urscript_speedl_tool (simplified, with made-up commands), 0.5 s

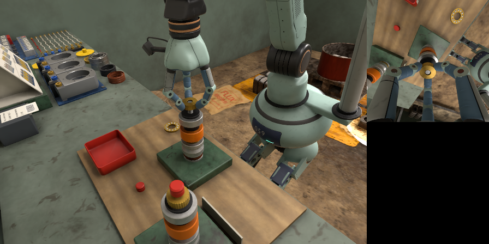R -7 291 470, 0 100 0, 83 0 56, 29, tips 0 -22 147, 19 11 146, -20 11 146. Base. Camera 1365, -4 60 80, 100 7 0

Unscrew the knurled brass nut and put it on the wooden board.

speedl(in_tool([0.039, -0.009, -0.079, 0.01, 0.00, 0.35]), a=5)
rq_move(230)
set_thumb([0.000, 0.000, 0.000])
set_index([0.000, 0.000, 0.000])
set_middle([0.000, 0.000, 0.000])
set_base([0.000, 0.000, 0.000])
